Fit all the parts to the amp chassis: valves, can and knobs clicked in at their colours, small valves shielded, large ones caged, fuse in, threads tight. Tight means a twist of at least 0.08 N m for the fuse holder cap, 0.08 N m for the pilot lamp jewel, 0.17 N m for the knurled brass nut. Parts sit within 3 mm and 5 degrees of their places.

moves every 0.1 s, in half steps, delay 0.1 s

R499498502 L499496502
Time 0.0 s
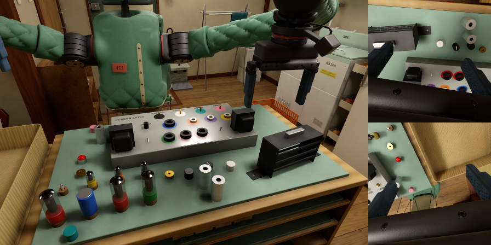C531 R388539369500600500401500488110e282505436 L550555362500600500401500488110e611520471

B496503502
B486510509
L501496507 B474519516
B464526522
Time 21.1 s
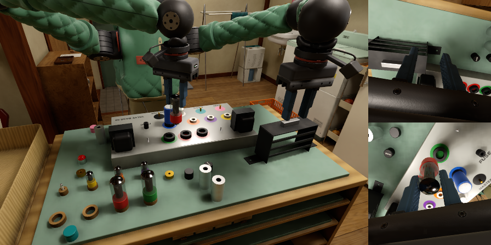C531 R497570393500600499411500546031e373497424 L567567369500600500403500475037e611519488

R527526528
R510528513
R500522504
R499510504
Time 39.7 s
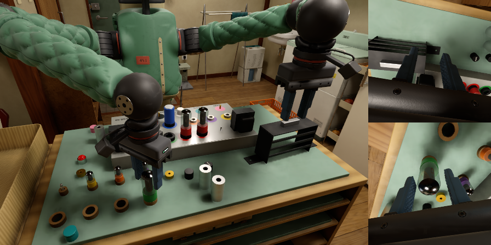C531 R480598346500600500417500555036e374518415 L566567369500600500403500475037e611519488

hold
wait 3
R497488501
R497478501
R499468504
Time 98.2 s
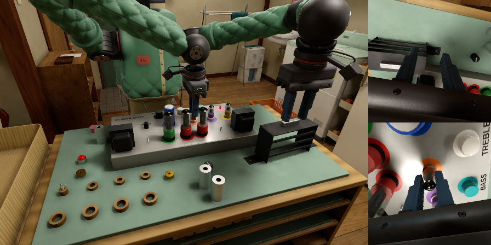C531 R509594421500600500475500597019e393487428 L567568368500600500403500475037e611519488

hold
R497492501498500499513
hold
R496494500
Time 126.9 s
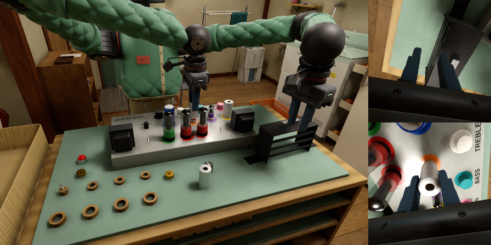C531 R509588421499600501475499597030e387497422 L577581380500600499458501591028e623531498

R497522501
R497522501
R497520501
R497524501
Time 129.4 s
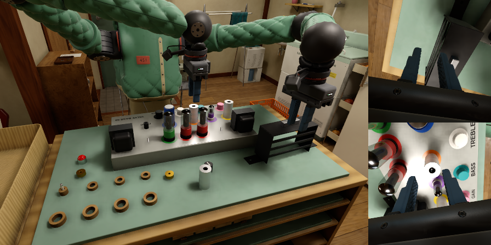C531 R509576419500600501475499597041e386493425 L577581380500600499458501591028e623531499

R506458416e515518489
R507482402e525528480
R506504399e531538476
R507514402498500499500e534542475
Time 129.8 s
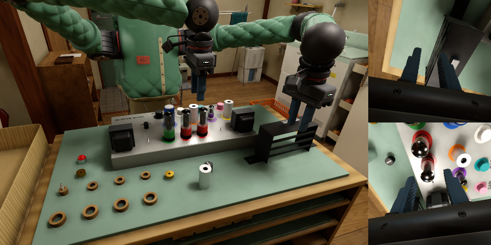C531 R510568400499600501475499597045e387494424 L577581380500600499458501591028e623531498

R506524403e538546474
R506528403
R506536405
R506544405
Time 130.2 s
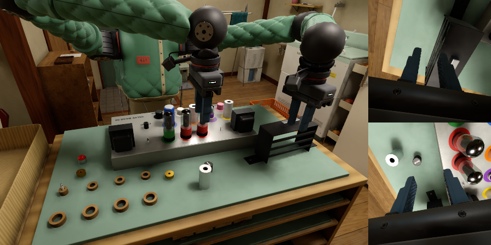C531 R512574378500600501475499597045e392501420 L577581380500600499458501591028e623531499

R505554413
R504560426e546558477
R502558451
R500550474
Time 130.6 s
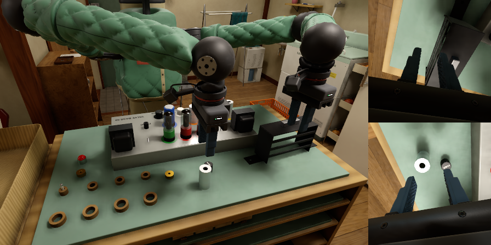C531 R514587360500600501475499597045e399512415 L577581380500600499458501591028e623531499

R499538491
R498528499498500499500
R497514503
hold
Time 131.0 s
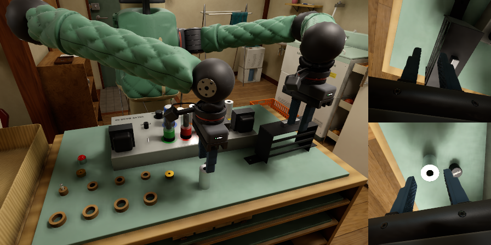C531 R514595358500600500475500597045e401517413 L577581380500600499458501591028e623531499

hold
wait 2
R497516501
R497534501498500499500
R497544501
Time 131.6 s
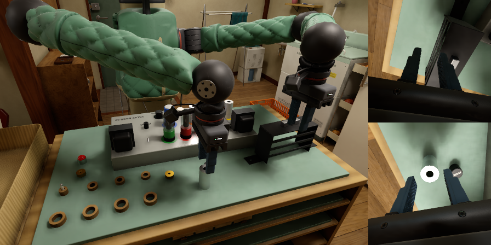C531 R514596358500600500475500597045e401518413 L577581380500600499458501591028e623531499

R499538502
R497524503
hold
hold
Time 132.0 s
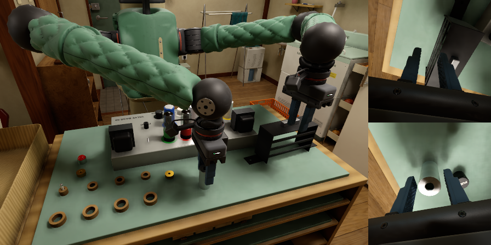C531 R514605358500600500475500597045e401522412 L577581380500600499458501591028e623531499

R499496502500500500471
hold
hold
R497496501
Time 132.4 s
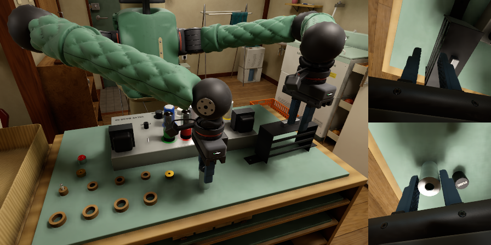C531 R514605358500600500475500597030e401522412 L577581380500600499458501591028e623531499

hold
hold
R497476501
R499454504e514494503
R499432508e514480508
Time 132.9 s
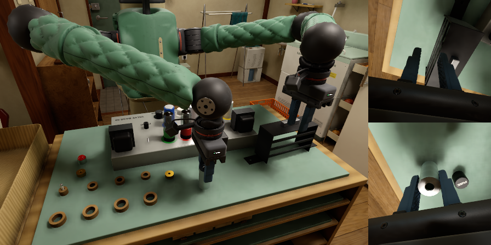C531 R514603358500600500475500597030e401521412 L577581380500600499458501591028e623531499

R498416514e513474510
R500404526e508470512
R502406538e510468513
R506412550e509466515
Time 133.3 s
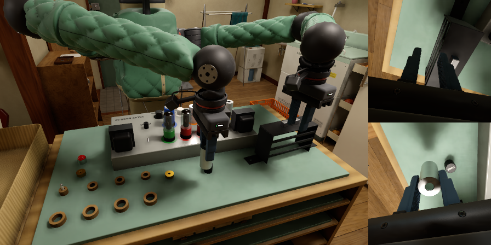C531 R515586361500600499475501597030e400512415 L577581380500600499458501591028e623531499

R509418564
R510430577
R511444586
R512458593e506474513
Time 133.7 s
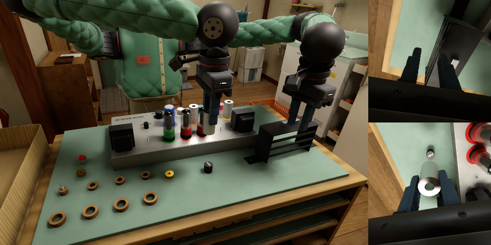C531 R517569374500600499475501597030e398501420 L577581380500600499458501591028e623531499

R512470598e510476513
R513476602e510480513
R513484602e513484510
R514492600e516486509
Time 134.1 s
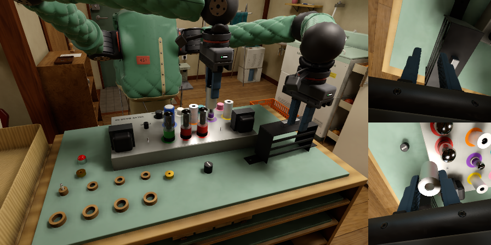C531 R520562395500600499475501597030e397493424 L577581380500600499458501591028e623531499

R514502600e521490506
R512516598e523496503
R511528586e524502499
R507538563
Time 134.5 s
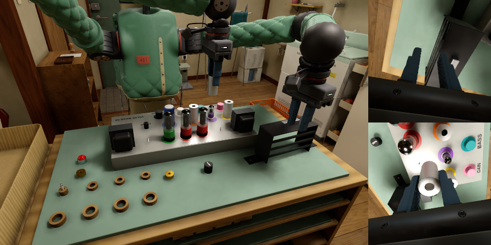C531 R523563417500600499475501597030e398488427 L577581380500600499458501591028e623531498

R504540534
R499534513
R498524506
R497512503
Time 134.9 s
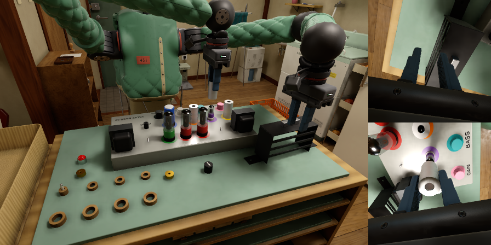C531 R525572426499600499475500597030e401489427 L577581380500600499458501591028e623531498

hold
hold
hold
R496500499
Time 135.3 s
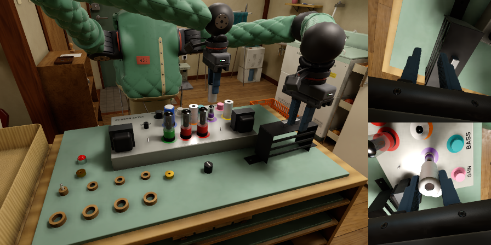C531 R525574426500600500475500597030e401490426 L577581380500600499458501591028e623531498

R496506499
R497512501
R497514501
R497516501
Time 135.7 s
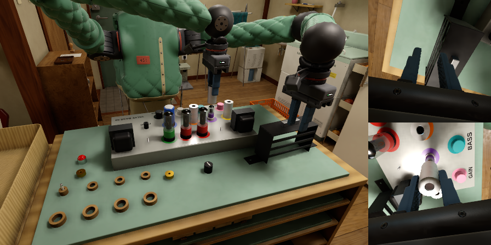C531 R525576426500600500475500597030e401491426 L577581380500600499458501591028e623531498

R497518501
R497524503
R497534503
R497538501e518524488
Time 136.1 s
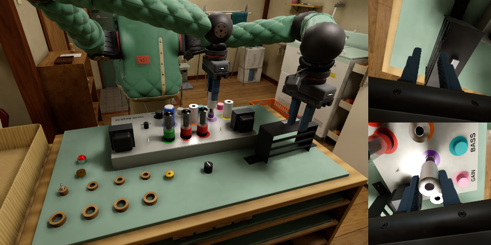C531 R524581426500600500475500597030e402493424 L577581380500600499458501591028e623531498

R499536502
R499528504
R497524503
R497520501
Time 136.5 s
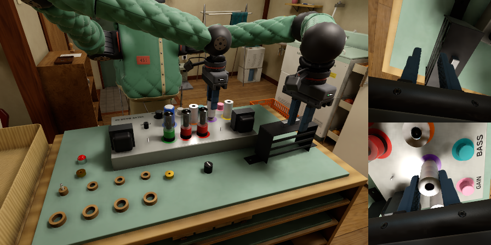C531 R524589426499600500475500597030e404496423 L577581380500600499458501591028e623531498

R497520501
R497520501
R497524501
R497526501
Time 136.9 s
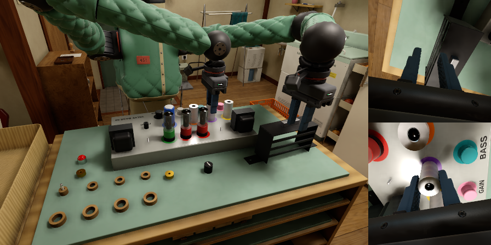C531 R524592426500600499475500597030e404498422 L577580380500600499458501591028e623531498

hold
hold
hold
R497508501
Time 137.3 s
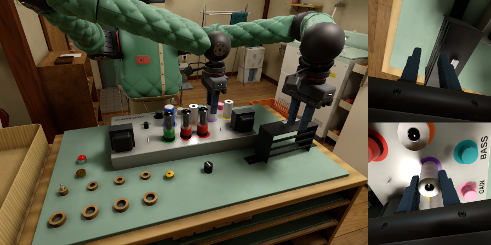C531 R525593426500600500475500597029e405498422 L577581380500600499458501591028e623532498

R497494501
R497492501
hold
hold
